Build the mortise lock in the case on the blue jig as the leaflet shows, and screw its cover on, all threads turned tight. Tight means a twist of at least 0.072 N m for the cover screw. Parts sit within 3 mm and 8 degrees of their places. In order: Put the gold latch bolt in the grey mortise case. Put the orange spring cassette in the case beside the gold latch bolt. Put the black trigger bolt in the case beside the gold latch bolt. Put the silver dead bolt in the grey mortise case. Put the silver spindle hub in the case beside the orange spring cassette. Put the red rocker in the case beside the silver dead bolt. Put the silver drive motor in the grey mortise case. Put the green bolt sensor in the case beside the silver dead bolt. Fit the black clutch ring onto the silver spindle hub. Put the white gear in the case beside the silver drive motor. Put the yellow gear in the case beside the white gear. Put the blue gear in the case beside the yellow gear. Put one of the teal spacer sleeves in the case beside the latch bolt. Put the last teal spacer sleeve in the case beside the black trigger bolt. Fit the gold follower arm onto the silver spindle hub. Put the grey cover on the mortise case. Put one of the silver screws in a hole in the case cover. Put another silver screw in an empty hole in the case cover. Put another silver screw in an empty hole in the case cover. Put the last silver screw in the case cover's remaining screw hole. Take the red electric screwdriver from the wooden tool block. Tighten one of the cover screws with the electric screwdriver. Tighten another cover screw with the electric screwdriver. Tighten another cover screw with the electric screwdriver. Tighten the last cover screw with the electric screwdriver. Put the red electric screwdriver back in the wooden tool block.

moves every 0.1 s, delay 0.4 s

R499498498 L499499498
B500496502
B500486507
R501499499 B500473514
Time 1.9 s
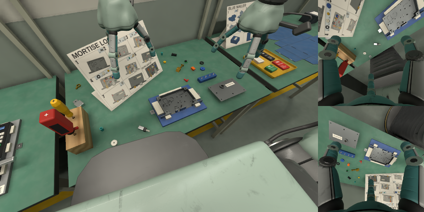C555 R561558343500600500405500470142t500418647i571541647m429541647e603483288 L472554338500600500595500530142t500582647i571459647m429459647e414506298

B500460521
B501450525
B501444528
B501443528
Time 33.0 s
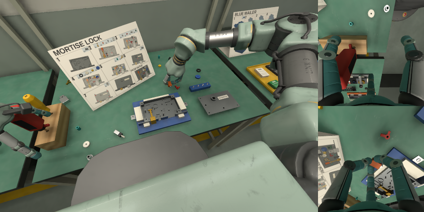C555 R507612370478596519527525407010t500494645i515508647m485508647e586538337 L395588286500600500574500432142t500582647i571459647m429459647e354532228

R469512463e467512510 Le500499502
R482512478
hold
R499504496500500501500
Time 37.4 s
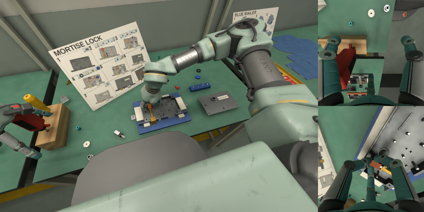C555 R484623343484597519528523407011t500493645i514508647m485508647e560544345 L395589286501600500574500432142t500582647i571459647m429459647e355533228

Rt500503500i494499497m508498497
Rt500504499i493498497m510498496
Rt500504497i492498497m512497495
Rt500496500i500502498m507500497
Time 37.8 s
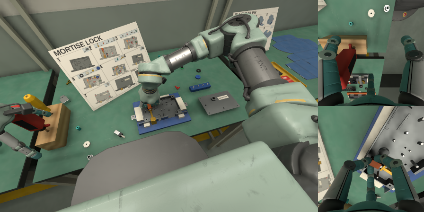C555 R484623343491597521529523407012t500493647i515508647m484508648e554542345 L395589286501600500574500432142t500582647i571459647m429459647e355533229

Rt500492500i503503498m505500497
Rt500489500i506505498m503501497
Rt500491502i506505499m500502499
Rt500492504i505503501m497504501
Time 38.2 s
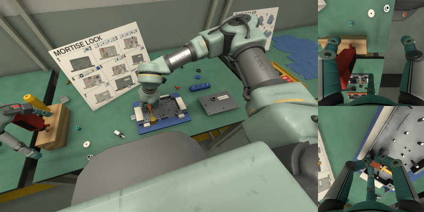C555 R484623343491597521529523407011t500494647i514508647m485508647e554542345 L395589286501600500574500432142t500582647i571459647m429459647e355533229

Rt500495506i500499502m494504504
Rt500500504i497497502m493503504
Rt500501504i496497501m498499502
Rt500502502m501498499
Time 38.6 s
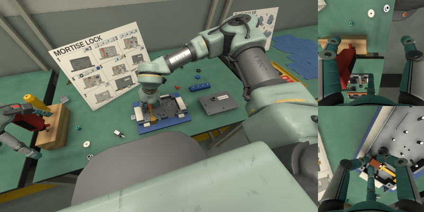C555 R484623343491597521529522407021t500488646i521513645m485509646e554542345 L395589286501600500574500432142t500582647i571459647m429459647e355533229

Rt500501500m503498499
Rt500499497i499499500
Rt500491499
Rt500489499
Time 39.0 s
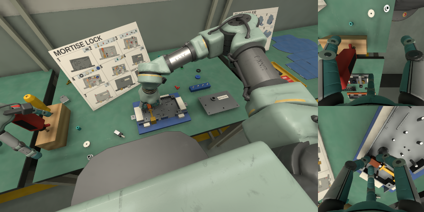C555 R484623343491597521529523407020t500491650i519511647m480511649e554541345 L395589286501600500574500432142t500582647i571459647m429459647e355533229

Rt500489498
Rt500491499
R500498501t500495502
R500496501t500501505
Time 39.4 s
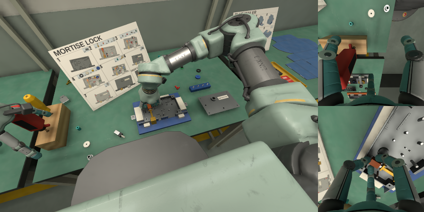C555 R484623343491597521529522407018t500490647i518510647m482510648e554542345 L395589286501600500574500432142t500582647i571459647m429459647e355533229

R500492501t500510503
R500487500t500510502
R501482500t500507501
R501480499t500497500m500500499
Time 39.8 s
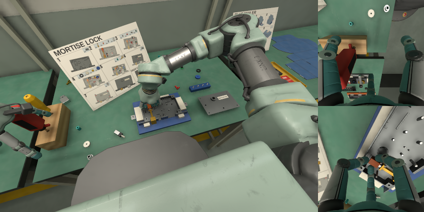C555 R484623343491597521529522407020t500487644i518510647m482510648e554542345 L395589286501600500574500432142t500582647i571459647m429459647e355533229

R502482499t500493500
Rt500493499
Rm499501499
hold
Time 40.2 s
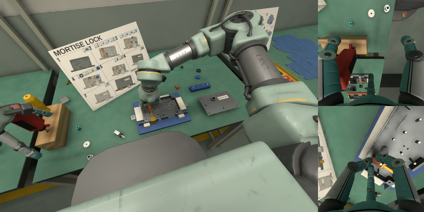C555 R484619343491597521529523407014t500496648i518510647m482510648e554540345 L395589286501600500574499432142t500582647i571459647m429459647e355533228

hold
hold
R501498499
hold
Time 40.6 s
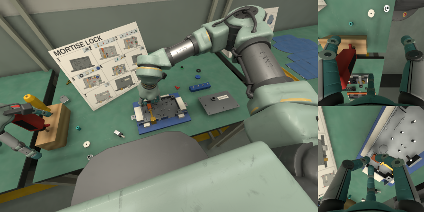C555 R484616343491597521529523407019t500488647i518510647m482510646e555537345 L395589286501600500574500432142t500582647i571459647m429459647e355533228

hold
R503494499e500493499 L501493499t500492500i493504500m507504500
R509489499e507490498 L502486499t500488500i489506500m511506500
R526480497498500499500 L502468499t500489500i490506500m510506500
R546474495496500498500 L504451499t500492500i491505500m509505500
R564469493494500497500i500501500 L504435499t500494500i490506500m510506500
R575468492493500497500 L505428499t500495500i490506500m510506500
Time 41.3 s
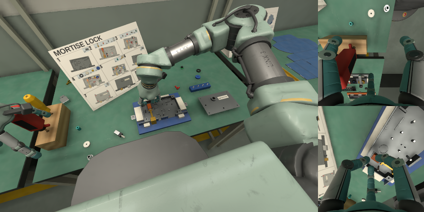C555 R484615343491597521529523407019t500488647i518510647m482510646e555537345 L395588286501600500574499432138t500577647i567461647m433461647e355533228

R580469491492500497500 L505430499t500494500i491505500m509505500
R582469491492500496500 L504438499t500493500i490506500m510506500
R582470490492500496500 L503454499t500492500i490506500m510506500
R582470490492500496500 L502470499t500492500i490506500m510506500
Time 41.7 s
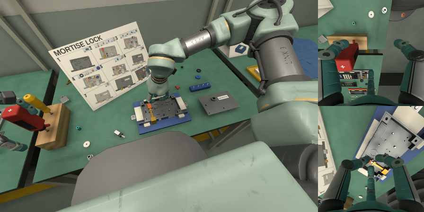C555 R497608342492598517529519406019t500488647i518510647m482510646e565531343 L395575286501600500574500432111t500566647i554469647m446469647e356528229

R581470490492500496500e570492450 L502484499t500492500i490506500m510506500
R579471490492500496500 Lt500491500i490506500m511506500
R573474491493500497500 L501496499t500492500i489506500m511506500
R563480492 Lt500489500i490506500m510506500
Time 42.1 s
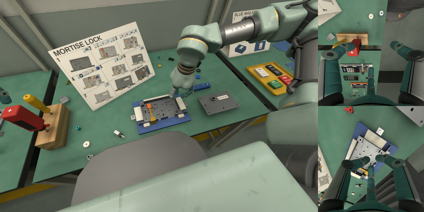C555 R520599339496599510530510405020t500488647i518511647m482510646e589527333 L396557286501600500574500432087t500557647i542476647m458476647e358519230

R546488494497500498500 Lt500488500i495503500m505503500
R529495496 Lt500488500i496502500m503502500
Lt500494499i498501499m502501499
Lt500492498i488507496m512507496
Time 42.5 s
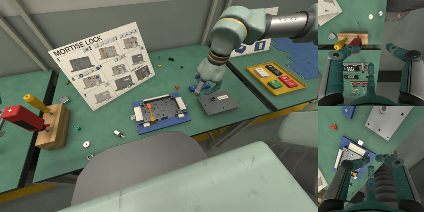C555 R545591337499600502530502405020t500488647i518511647m482510646e613526315 L396555286501600500574500432058t500545647i529483647m471483647e358517231

Lt500496500i499500500m501500500
R501499499500500500500 Lt500494499i493504498m507504498
Lt500498501i505497502m495497502
Li504498501m496498501
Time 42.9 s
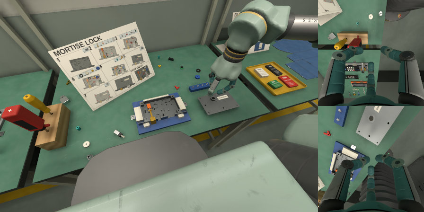C555 R552590336500600500530500405020t500488647i518511647m482510646e618528310 L396555286500600500574500432046t500534647i525486646m475485647e358517231

hold
B499500495
B498499485
B497498473
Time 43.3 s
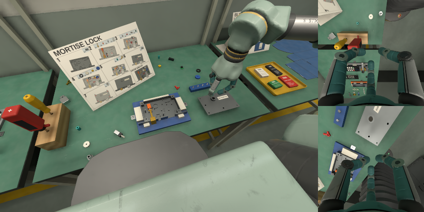C555 R553590336500600500530500405020t500488647i518511647m482510646e618528310 L396555286500600500574500432036t500528646i521488646m479488646e358517231

B495497461
B493497451
B492497441
B491497434
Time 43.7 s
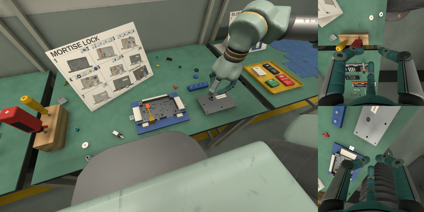C555 R553590336500600500530500405020t500488647i518511647m482510646e618528311 L396555286501600500574499432041t500529647i525486647m475486647e359517229

B490496426
B489496420
B489496416
B489496414
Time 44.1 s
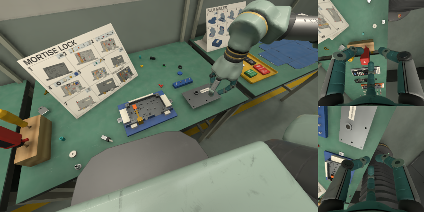C555 R553590336500600500530500405020t500488647i518511647m482510646e618528309 L396555286500600500574500432041t500529647i525486647m475486647e358517230

B489495413
B488495413
B488496416
B489496420
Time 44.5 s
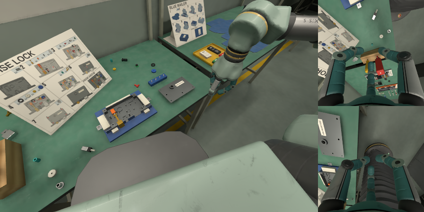C555 R553590336500600500530500405020t500488647i518511647m482510646e615528313 L396555286500600500574500432041t500529647i525486647m475486647e358517227

B491496426
B491496433
B492497441
B493498450
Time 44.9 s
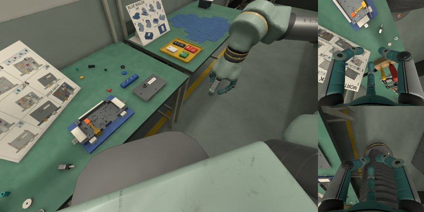C555 R553590336500600500530500405020t500488647i518511647m482510646e615528313 L396555286500600500574500432041t500529647i525486647m475486647e358517227

B495498461
B496498473
B498499484
B500501491
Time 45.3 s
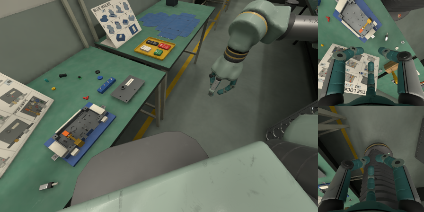C555 R553590336500600500530500405020t500488647i518511647m482510646e616528312 L396555286500600500574500432041t500529647i525486647m475486647e358517228

B502504488
B504509477
B506514462
B508519448
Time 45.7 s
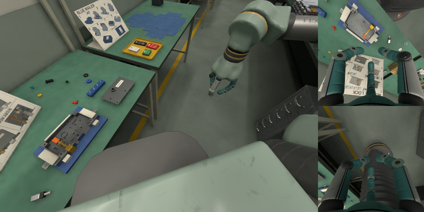C555 R553590336500600500530500405020t500488647i518511647m482510646e618528310 L396555286500600500574500432041t500529647i525486647m475486647e358517231

B510522437
B512526428
B513528422
B513529418
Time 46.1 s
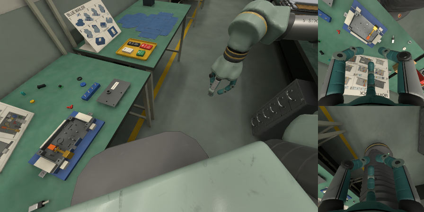C555 R553590336500600500530500405020t500488647i518511647m482510646e618528310 L396555286500600500574500432041t500529647i525486647m475486647e358517231

B514528418
B513528420
B512526425
B511523433
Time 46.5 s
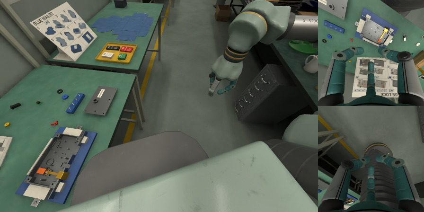C555 R553590336500600500530500405020t500488647i518511647m482510646e617528313 L396555286500600500574500432041t500529647i525486647m475486647e360517227

B510520443
B507516456
B504511469
B502505484
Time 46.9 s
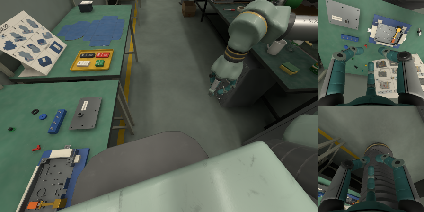C555 R553590336500600500530500405020t500488647i518511647m482510646e618528312 L396555286501600500574499432041t500529647i525486647m475486647e360517227

hold
hold
hold
hold
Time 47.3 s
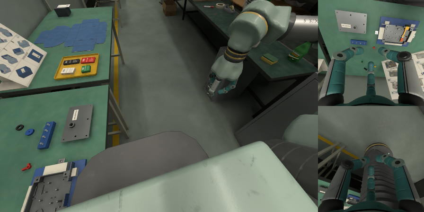C555 R553590336500600500530500405020t500488647i518511647m482510646e619528310 L396555286501600500574499432041t500529647i525486647m475486647e359517230

hold
hold
hold
hold
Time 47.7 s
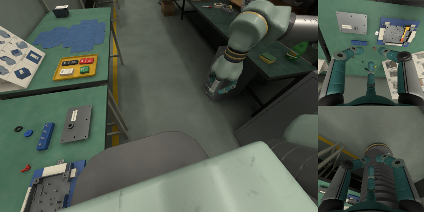C555 R553590336500600500530500405020t500488647i518511647m482510646e618528310 L396555286500600500574500432041t500529647i525486647m475486647e358517231

L496502498
L488506496500499500500
L472515493500493500500
L456524489500485500500
L442532485500475500500
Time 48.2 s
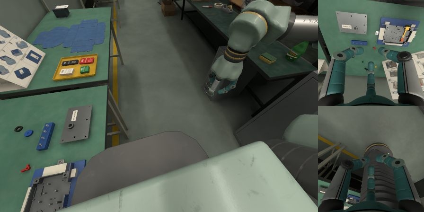C555 R553590336500600500530500405020t500488647i518511647m482510646e618528310 L396555286500600500574500432041t500529647i525486647m475486647e358517231

L434538483500467500500
L430540482500462500500
L428541482500460501500
L428541482500460501500
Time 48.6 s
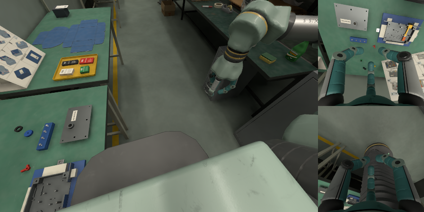C555 R553590336500600500530500405020t500488647i518511647m482510646e618528309 L386561284501600500581499441041t500529647i525486647m475486647e356523224

L428542482500460501500
L428542482500459501500
L428542482500459501500
L427541482500459501500
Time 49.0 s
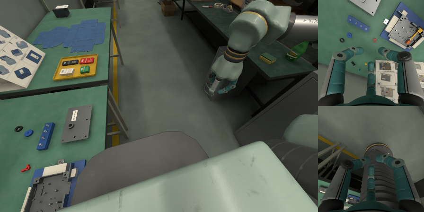C555 R553590336500600500530500405020t500488647i518511647m482510646e618528310 L368571280501600500596499471041t500529647i525486647m475486647e354532215

L428541482500459501500
L427541482499460502500
L428541482499460502500
L428540482500460502500
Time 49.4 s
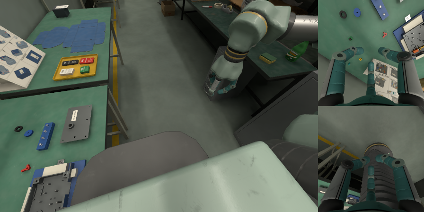C555 R553590336500600500530500405020t500488647i518511647m482510646e618528310 L344586274501600500598499518041t500529647i525486647m475486647e354542206

L429541483500459501500
L431543484500460501500e497497534
L435546485500462501500
L448547488500472502500
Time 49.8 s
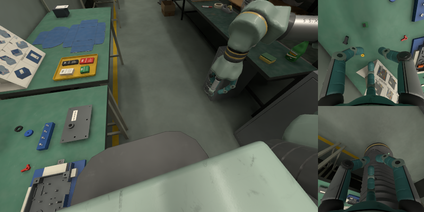C555 R553590336500600500530500405020t500488647i518511647m482510646e618528310 L322598269501600499583500556041t500529647i525486647m475486647e354544207

L463546492
L479537496501492502500
L490525499
L497512500
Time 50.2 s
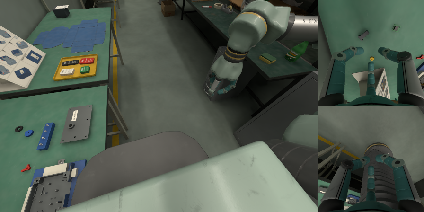C555 R553590336500600500530500405020t500488647i518511647m482510646e618528310 L302613264502600499555500583041t500529647i525486647m475486647e353544217

hold
L501500500
hold
hold
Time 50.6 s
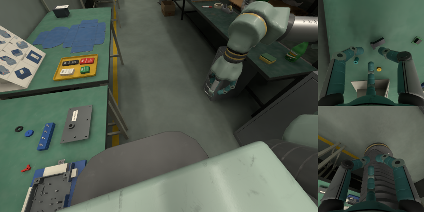C555 R553590336500600500530500405020t500488647i518511647m482510646e619528310 L297623263501600499549500587041t500529647i525486647m475486647e353548224

Lt500512500i492505500m508505500
Lt500521500
Lt500519500i493504500m507504500
hold
hold
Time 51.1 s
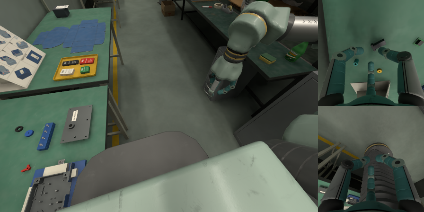C555 R553590336500600500530500405020t500488647i518511647m482510646e618528310 L297623263500600500549500587041t500531647i524487647m476487647e353548224

hold
hold
hold
hold
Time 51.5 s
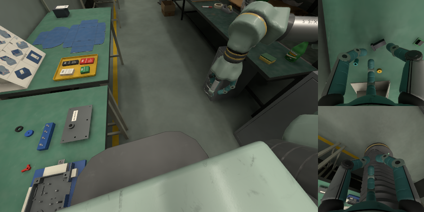C555 R553590336500600500530500405020t500488647i518511647m482510646e618528310 L297623263500600500549500587043t500550647i517491647m483491647e353548224

L501501503
L500504506500501501500
L499509507
L499514505
L500513503
L501510501
L501505500
hold
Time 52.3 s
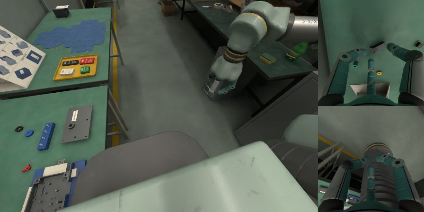C555 R553590336500600500530500405020t500488647i518511647m482510646e618528310 L296625265500600500550500587043t500550647i517491647m483491647e353549226

hold
hold
hold
Lt500495500i492505500m508505500
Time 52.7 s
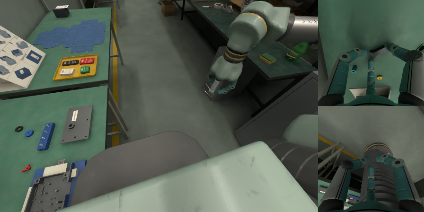C555 R553590336500600500530500405020t500488647i518511647m482510646e619528310 L296628265499600500550501586043t500550647i517491647m483491647e353551228

hold
Li493504500m507504500
hold
Lt500498499i496502499m504502499
Lt500496499i496502498m505502498
Lt500495499i496503498m505503498
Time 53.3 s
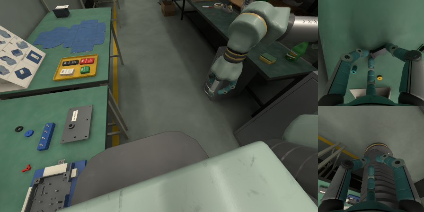C555 R553590336500600500530500405020t500488647i518511647m482510646e618528310 L296629265499600500550501586032t500546647i511494647m489494647e353551228

Lt500494499i497503498m504504497
Lt500494499i498503498m502504497
Lt500493499i499503498m501505497
hold
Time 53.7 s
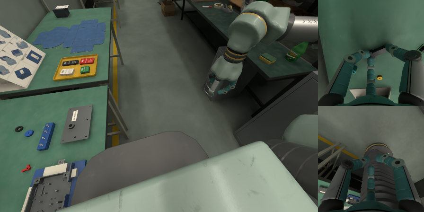C555 R553590336500600500530500405020t500488647i518511647m482510646e619528310 L296629265499600500550501586027t500546646i508495647m492494647e353551228

hold
hold
hold
hold
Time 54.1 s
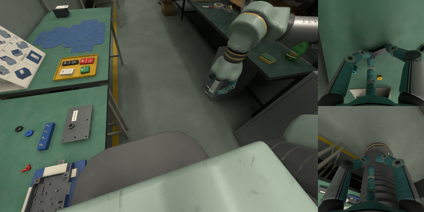C555 R553590336500600500530500405020t500488647i518511647m482510646e618528310 L296629265499600500550501586026t500545646i507495646m492495646e353551228

L502497499
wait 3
Lt500497500i500501501m501502501
Lt500495501i499501503m502503502
Lt500492501i498503502m505505501
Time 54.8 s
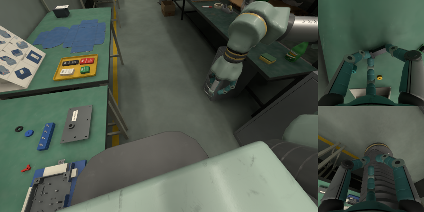C555 R553590336500600500530500405020t500488647i518511647m482510646e618528310 L296629265499600500550501586026t500545646i507495646m492495646e353551228

Lt500490500m505506500
Lt500488498i497505498m505507497
Lt500488497i497506496m504508495
hold
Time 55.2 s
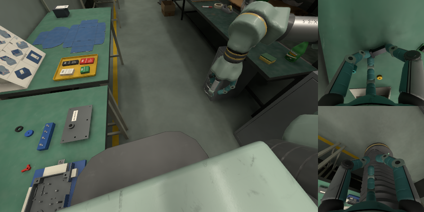C555 R553590336500600500530500405020t500488647i518511647m482510646e618528310 L296628265499600500550501586027t500545648i507495649m492495649e353551228

hold
hold
hold
L501497500
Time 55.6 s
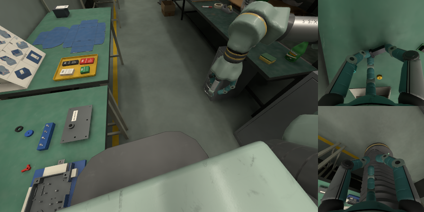C555 R553590336500600500530500405020t500488647i518511647m482510646e618528310 L296628265499600500550501586025t500544647i507495648m493495648e353551228

L501495500
L501490500
L502482500
L506471501501501500500
L513462503501503500500
L529460510500510500500
L545463516500516500500
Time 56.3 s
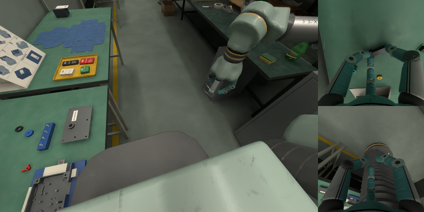C555 R553590336500600500530500405020t500488647i518511647m482510646e619528310 L296628265499600500550501586025t500544647i507495648m493495648e353550228

L562473524500523500500
L573482528500526500500
L579490531500529500500
L582494532500529499500
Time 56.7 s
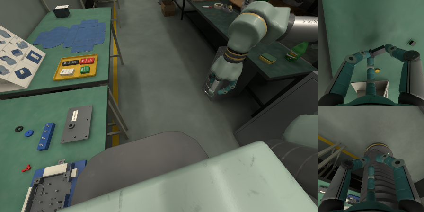C555 R553590336500600500530500405020t500488647i518511647m482510646e619528310 L300618267499600500554500584025t500544647i507495648m493495648e353545220

L583495533500530499500
L584496533500530499500e500493514
L584496532500530499500e500489521
L584497532500530499500e499489528
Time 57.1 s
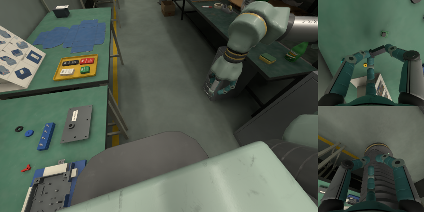C555 R553590336500600500530500405020t500488647i518511647m482510646e618528310 L317613274499600500572501570025t500544647i507495648m493495648e353544214

L584496532500530499500e500489535
L584497532500530499500e502487544
L584497532500530499500e504488551
L583497532500529499500e507489557
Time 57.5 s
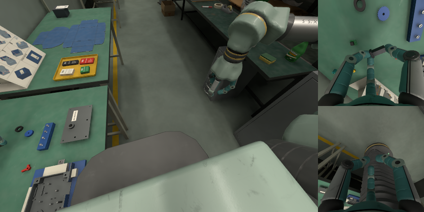C555 R553590336500600500530500405020t500488647i518511647m482510646e618528310 L345612286499600500591501541025t500544647i507495648m493495648e353542217

L583496532500529499500e510488561
L583497532501529499500
L584497532501530499500
L584497532501530500500
